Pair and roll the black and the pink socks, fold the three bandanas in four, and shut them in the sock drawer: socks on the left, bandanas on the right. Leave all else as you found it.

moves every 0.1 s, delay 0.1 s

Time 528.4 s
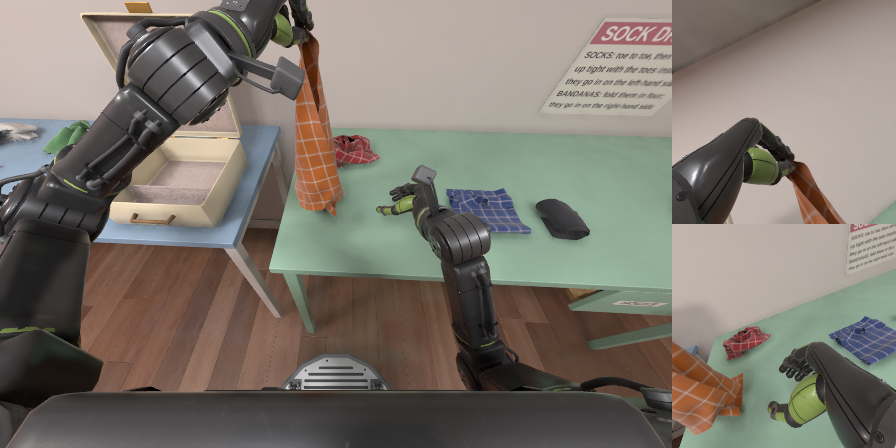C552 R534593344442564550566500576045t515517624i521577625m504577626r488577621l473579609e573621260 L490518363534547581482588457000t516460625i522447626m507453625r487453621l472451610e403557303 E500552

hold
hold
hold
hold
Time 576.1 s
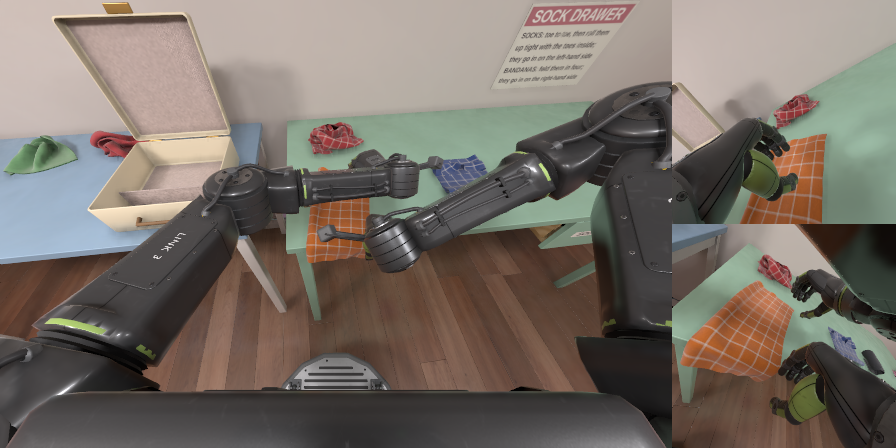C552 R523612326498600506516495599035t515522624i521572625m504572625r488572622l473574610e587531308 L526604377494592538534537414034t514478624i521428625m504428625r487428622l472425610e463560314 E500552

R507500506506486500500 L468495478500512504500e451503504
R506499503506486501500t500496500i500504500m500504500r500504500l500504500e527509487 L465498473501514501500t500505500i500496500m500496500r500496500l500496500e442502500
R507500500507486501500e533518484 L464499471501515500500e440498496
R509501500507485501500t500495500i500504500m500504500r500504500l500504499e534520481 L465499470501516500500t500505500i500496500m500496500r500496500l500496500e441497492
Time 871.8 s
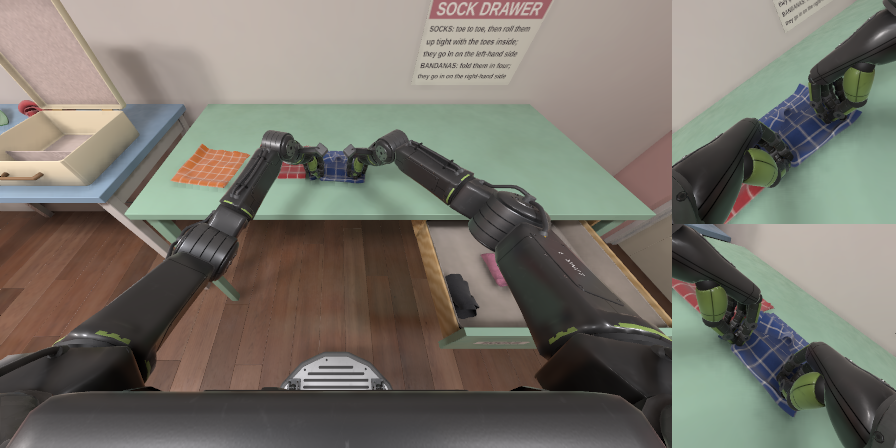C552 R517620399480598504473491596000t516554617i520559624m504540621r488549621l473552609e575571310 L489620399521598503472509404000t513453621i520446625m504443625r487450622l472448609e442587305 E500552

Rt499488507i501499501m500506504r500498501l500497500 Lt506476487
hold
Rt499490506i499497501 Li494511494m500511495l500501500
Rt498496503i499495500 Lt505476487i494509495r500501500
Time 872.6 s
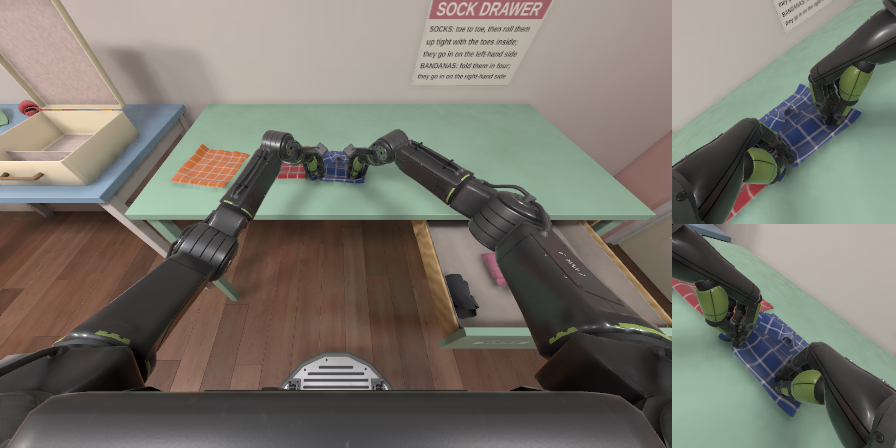C552 R517619399480598504473491596000t517546625i522557627m505543624r488547622l473549609e575571310 L489620399521598503472509404000t513446618i521452623m502442626r487451622l472449609e442587306 E500552

R500500499t498490500i500501499m499512501r500510500 Lt505496499i500504498m503508497r500497500l500497500
R500499499t498488500i500504500m499515502r500514500 L499501498t504512504i501494501m502502498r500493500l500492500
R500497499t498489499i500502499m499513501r500510500l499507500 L499500498t503519506i501490502m502500499r500490500l500493500
R500497498t498488499i500504499m500512500l500508500 L499499498t503524506i500486502m502497498r500493499l500492500
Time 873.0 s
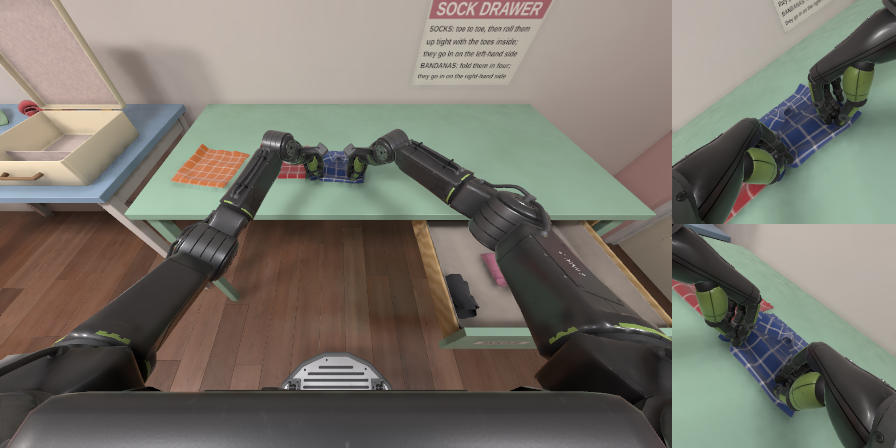C552 R517619399480598504473491596003t516539624i521558627m504556625r488558621l473556609e575571310 L489620399521598503472509404000t512447619i521451623m503441627r487447622l472444609e442587305 E500552

R500496499t498490499m500506500l500506500 L499497498t505526506i500483503r500493500l500493500
R500494499t499490499i500506500m500503500r500503500l500506500 L499495498501500500500t507529505i500480503m501495499r500493500l500493500
R499492498502500501500t500495500 L500492498503500499500t501508501i500493501l500495500
R500490497504500502500t501498501i500505500m500502500r500505500l500506500 L499491497505500498500m500495501r500494500l500494500
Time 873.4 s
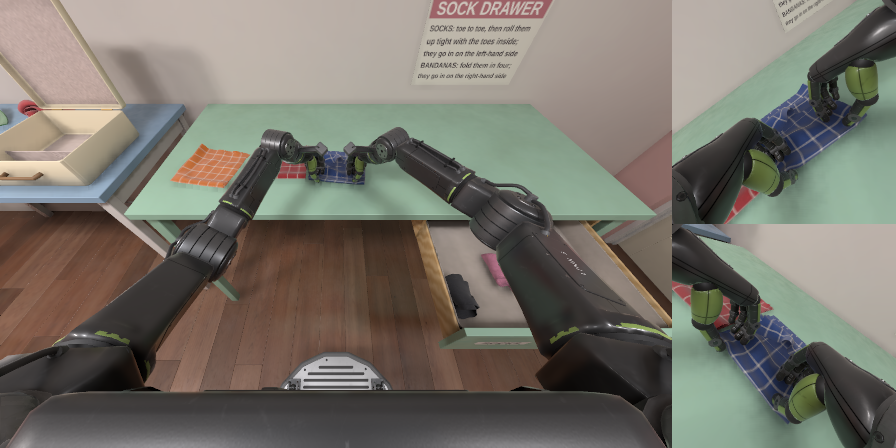C552 R517618399480598504473491596020t514528623i521561625m504564625r488563621l473564609e575571310 L489619398520598503472509404021t516472625i521435625m505438625r487439621l472437609e441587305 E500552

R500490496505500502500 L499491497505500498500
R500491497505500502500t500498501i500505500m500505500r500505500l500506500 L500491497505500498500t499501499i500498499m499495500r500495500l500494500
R500492497505500501500 L500491497505500498500
R501493495506500502500t500496500i500506500m500505500r500505500l500505500 L498492496506500499500t499505500i500495500m500495500r500495500l500495500
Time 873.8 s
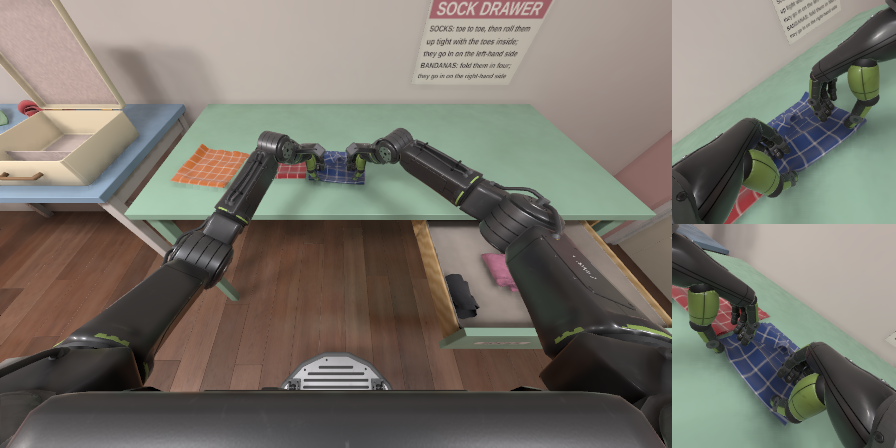C552 R517614399477597511474483595028t515525624i521567625m504568625r488568621l473571609e580571309 L489616398523597511473517405027t516474625i521432625m504432625r487432622l472429609e439590303 E500552

R502495493507500502500 L497494494508501498500
R503497491508500502500t500495500i500506500m500505500r500505500l500505500 L497496492509501497500t500505500i500495500m500495500r500495500l500495500
R503498490509500503500 L496497491509500497500e486512488
R503498491509500503500t500496500i500503500m500504500r500504500l500504500 L496498492508500498500t500504500i500496500m500496500r500496500l500496500e487510489
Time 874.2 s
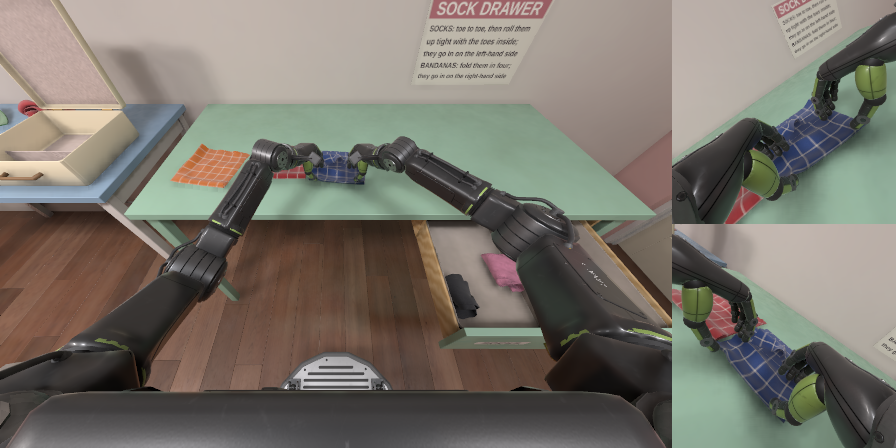C552 R518613396474594522475472592038t515521624i521574626m504573625r488574621l473576610e586574305 L487613396527594522473530408038t515479625i521427625m504427625r487426622l472424609e435595299 E500552

R502499492506500502500 L498498494506500498500i500498500e492507492
R501499495503500501500 L499498496e497505495
L499499498501500499500e499502498
L499499499501500500500
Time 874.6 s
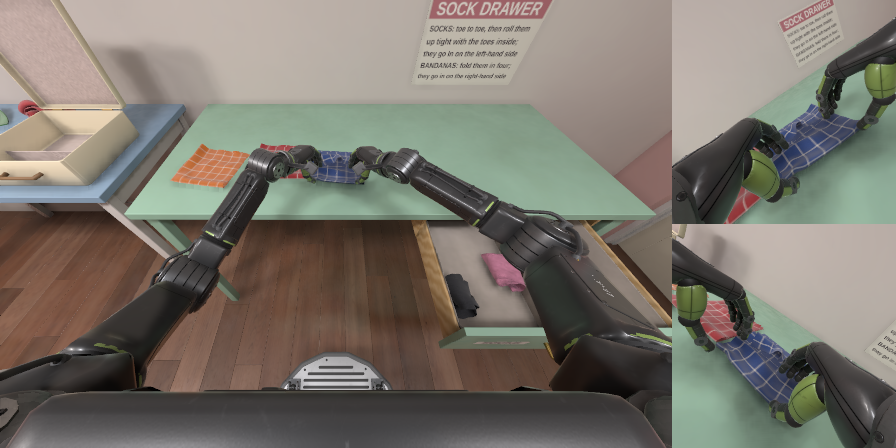C552 R519612394472591529476464590043t515518624i521576626m504576625r488577621l473579610e590578302 L487613394529591529474537411043t515482625i521424625m504424625r487423622l472421609e431599295 E500552

hold
L500499499
L501499499499500500500
R500499499498500499500 L501499501497500501500
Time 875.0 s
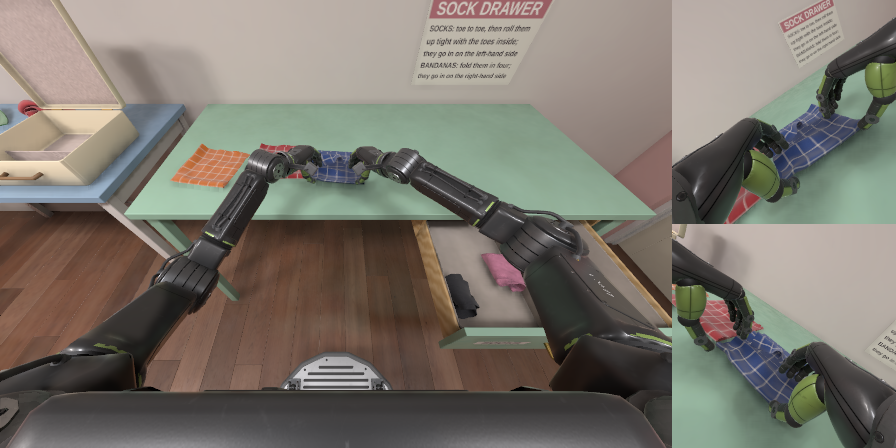C552 R519612394472591529476464590043t515518624i521576626m504576625r488577621l473579610e590578302 L486613394529591530474537411043t515482625i521424625m504424625r487423622l472421609e431599295 E500552

R500500500494500498500l500499500 L501499503494500502500
R500501502490500497500 L501500505490500503500
R500500503488499496500 L501500507487500503500
R500500502487499496500 L502500507487500504500
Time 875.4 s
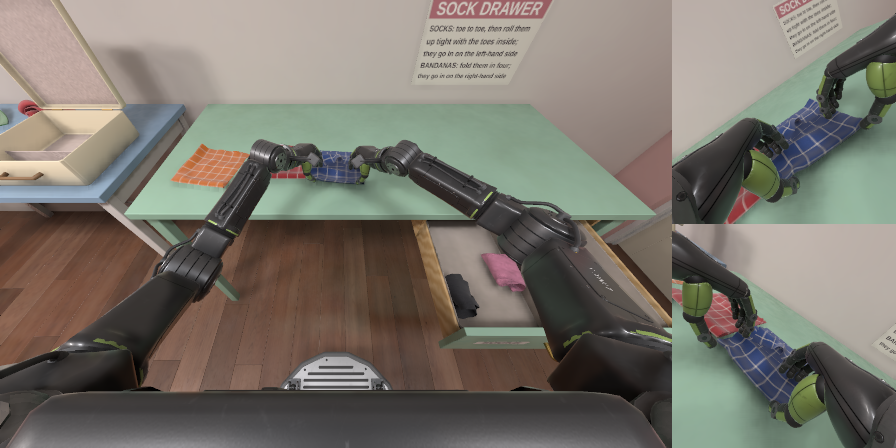C552 R519613395475595519474475593043t515518624i521576626m504576625r488577621l473578609e588575304 L487613396526595519473526407043t515482625i521424625m504424625r487423622l472421609e433595299 E500552

R501500502487500496500t500501500m500499500r500499500 L502500506487500504500t500499500i500501500m500501500r500501500l500501500
R500501502487500496500 L502500505487500504500
R500503502488500497500 L501502505488500504500
R500507501490500497500 L501506504490500503500
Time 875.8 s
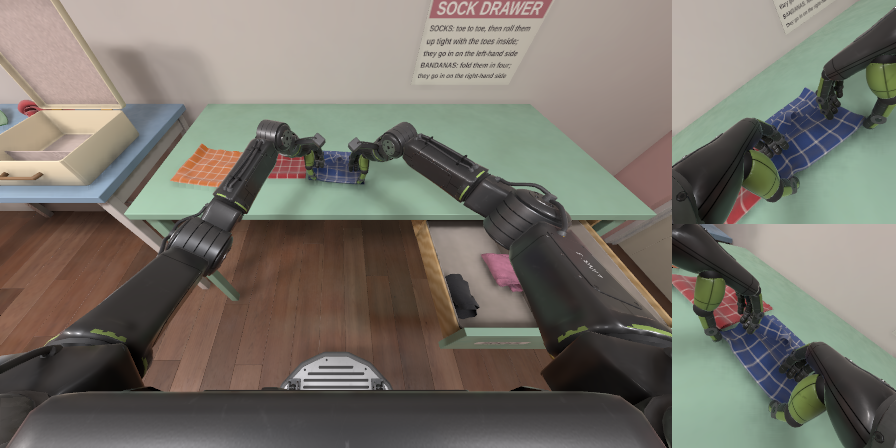C552 R520614395480598499473495596042t515518624i521576625m504575625r488576621l473578609e581569309 L487615398520598499472505404042t515482625i521425625m504425625r487424622l472422609e440584307 E500552

R500509500493500497500 L501508502492500502500
R499507500495500498500 L501507500495500502500
R499504499 L500504499498500501500
hold
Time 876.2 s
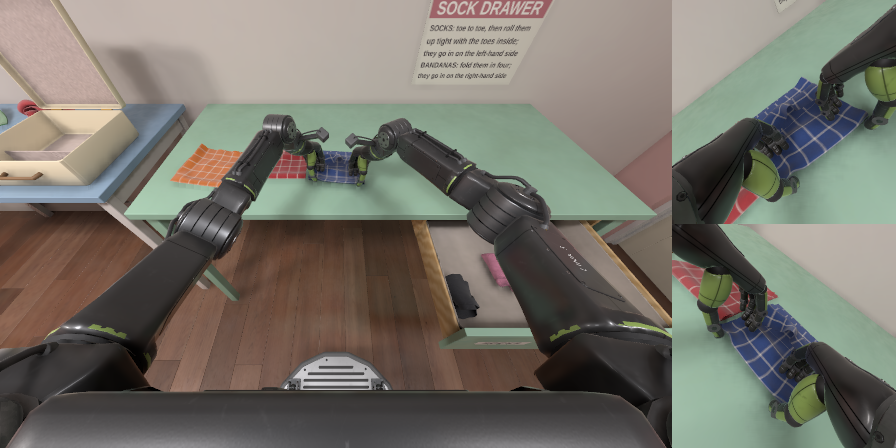C552 R520618396483598489473506596042t515518624i521576625m504575625r488576621l473578609e573568311 L488618399517598488471493404042t515482625i521425625m504425625r487424622l472422609e446576310 E500552

R501499498500500500500
R501499499
R500499499
hold
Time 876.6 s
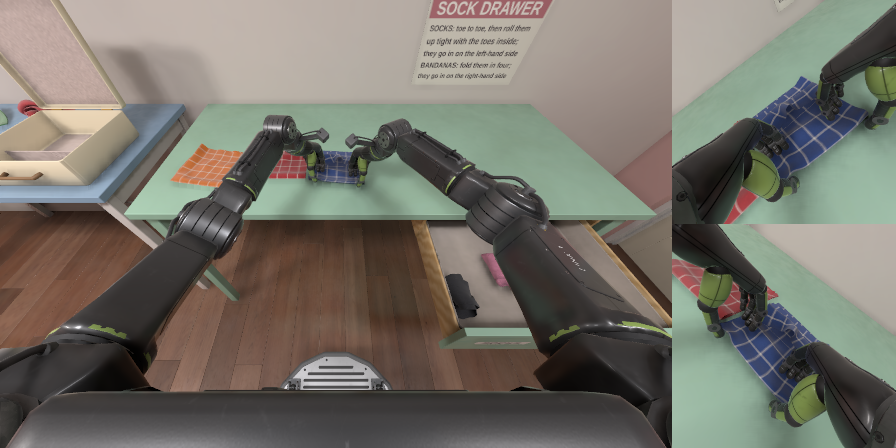C552 R520619396483598489473506596042t515518624i521576625m504575625r488576621l473578609e573568311 L488618399517598488471493404042t515482625i521425625m504425625r487424622l472422609e446576311 E500552

L500500498
R500500498m501500500 L500501498
R500502498 L500501498
R499502498 L500501498
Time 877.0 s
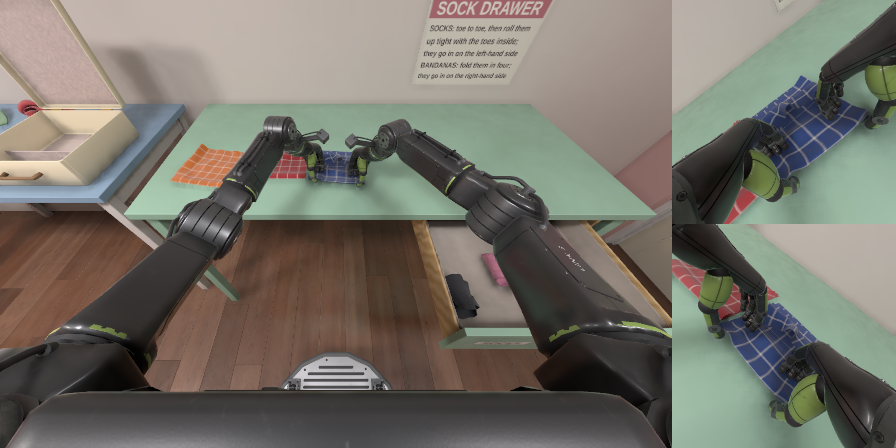C552 R520619395483598489473506596042t515518624i521576625m504575625r488576621l473578609e573568311 L488619399517598488472493404042t515482625i521425625m504425625r487424622l472422609e446576311 E500552

R499502498m500501501 L500501498
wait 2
Rr500500501 L500499499
L500500499
R499503498 L500501498499500500500
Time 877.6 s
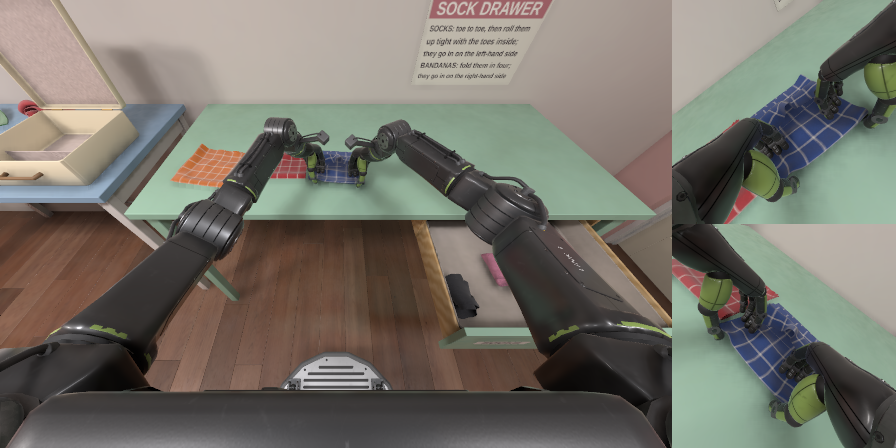C552 R520619396483598489473506596042t515518624i521576626m504574625r488575621l473578609e573568311 L488620399517598488472493404042t515482625i521425625m504425625r487424622l472422609e446577311 E500552

Rm500502501r499501500 L500501498
L500502498
R500502495 L500502495
R500502491m500503502 L500502491
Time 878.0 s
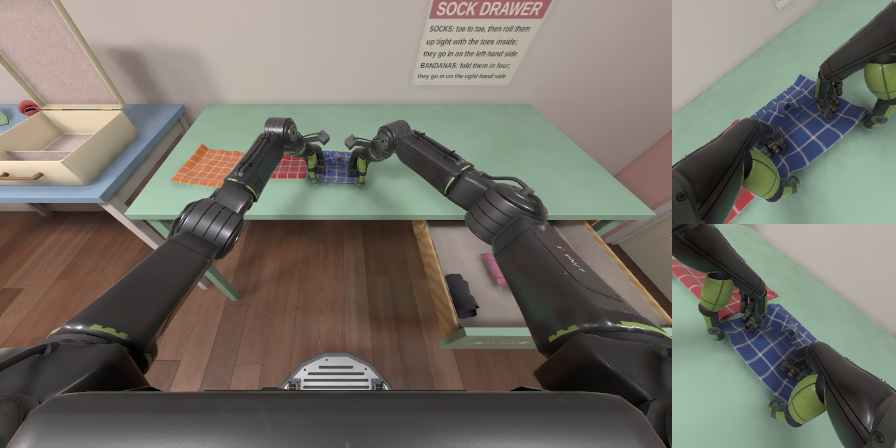C552 R519619396483598490473506596042t515519624i521576625m504574625r487575622l473578609e573568312 L488620399516598488472493404042t515482625i521425625m504425625r487424621l472422609e447576311 E500552

R500503487 L500502486
R500503483 L499502482
R500503481 L499501480
R500502481r501500500 L499501480
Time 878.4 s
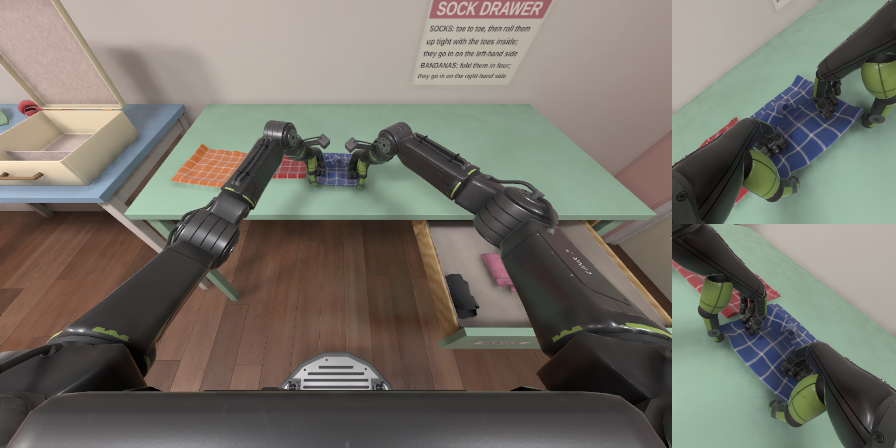C552 R519619392483598490473505596043t515519624i521576625m504577626r487576622l473578609e578569310 L488620395517598488471494404042t515482625i521425625m504425625r487424621l472422609e443582308 E500552

R500502481m499499500 L500501480
R500502481 L499502481m499500500
R500502481m500498499 L499501481
R501502482 L499501480r500501501
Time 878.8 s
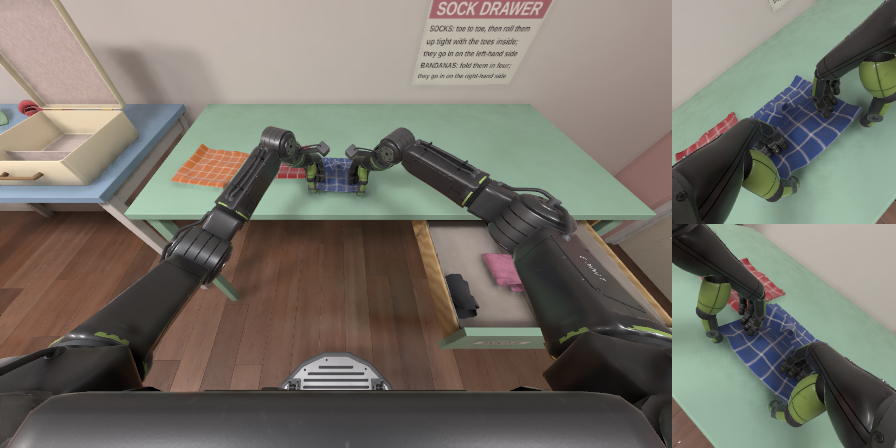C552 R519618385483598490473505596043t515519624i521576625m504577626r488576622l473578609e584571307 L488620387517598489472494404042t515482625i521425625m504425625r487424621l472422609e438589304 E500552

R500502482m500498500 L500501480
R500501482 L499501481
R500501482 L499501481m501500500
R500502482 L499501481
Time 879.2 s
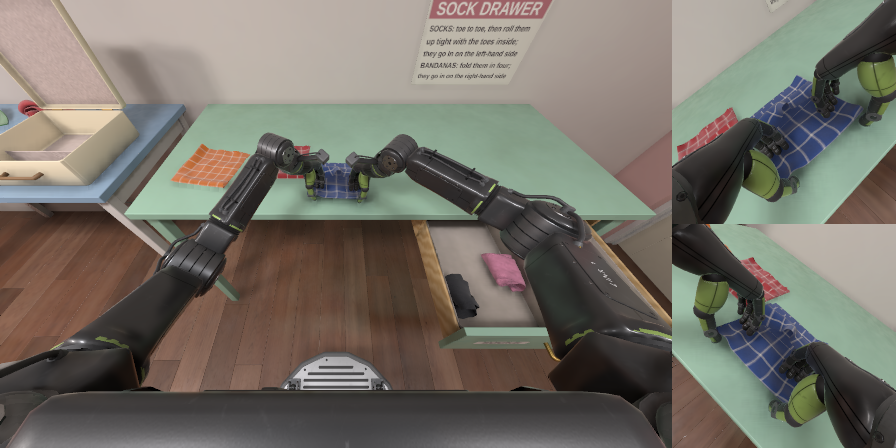C552 R519619378483598490473505596042t515519624i521576626m504575625r488576622l473578609e589572305 L488620379516598489471494404042t515482625i521425625m503425625r487424622l472422609e434594300 E500552

R500502482 L499501481
R500501482 L500501481
R500501482 L500501481r500501500
R500502482m501500500 L499501480
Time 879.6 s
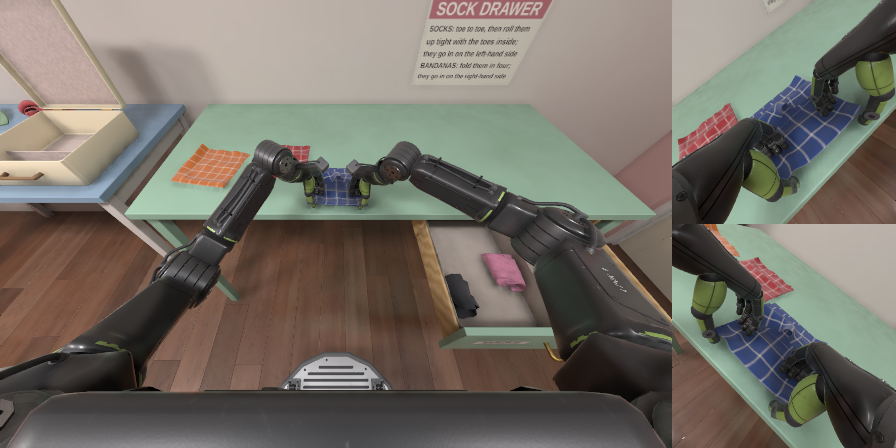C552 R519619371483598490473505596042t515519624i521576626m504575625r488576622l473578609e593573302 L488620372517598488471494404042t515482625i521425625m504425625r487424622l472422609e431598296 E500552

R499502481 L499501480
R500501481 L499501481r500500499
R500501482 L499501481
R500501483 L500500482
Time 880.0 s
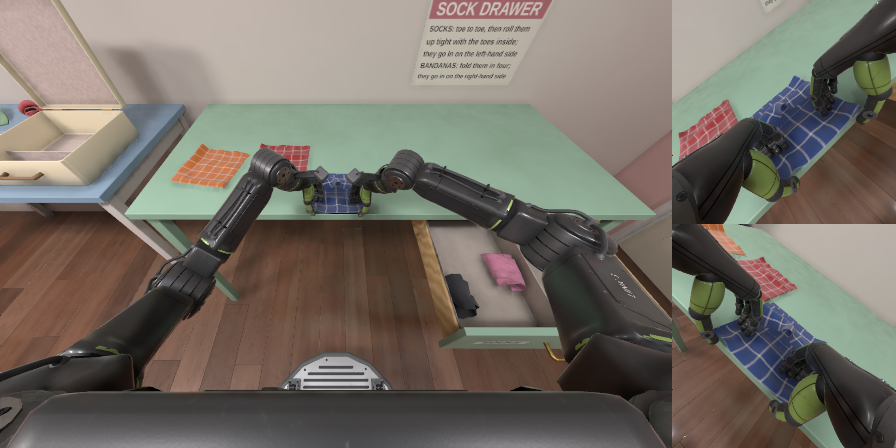C552 R519619363483598490473506596042t515519624i521576626m504575625r488576622l473578609e596574300 L488620364517598488472493404042t515482625i521425625m504425625r488425622l472422609e428601292 E500552

R499501485r499499500 L500500484
R499502488 L500500488
Rm499500500 L499500493r500500501
hold
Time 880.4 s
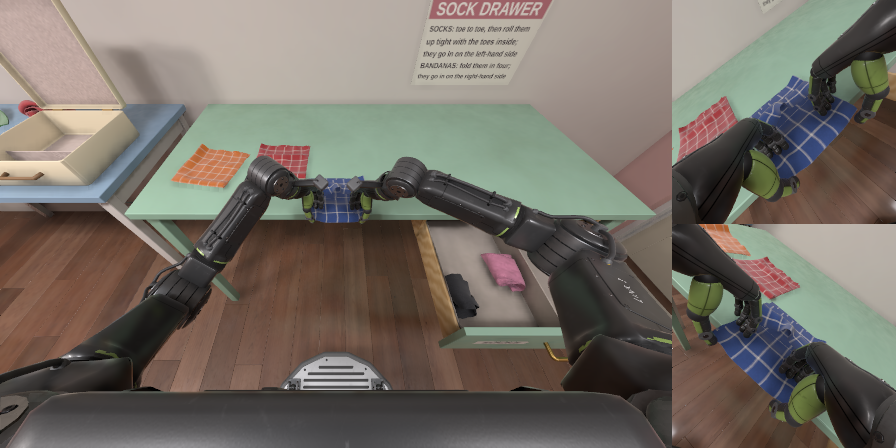C552 R519619358483598490473505596042t515519624i521576626m505575625r487576622l473578609e599575298 L488620358517598488472493404042t515482625i521425625m504425625r488424621l472422609e426603289 E500552

R500501498
hold
Rt500499500i500501500m500502501r500501500l500501500 L500500499500500500500t500501499i500499500m500499500r500499500l500499500
R501501498501500500500r500502500 L499500498502500500500t500501500
R501500497503500501500t500496500i500503500m500505501r501505500l500504500 L499499497504500499500t500504500i500496500m500496500r500496500l500496500
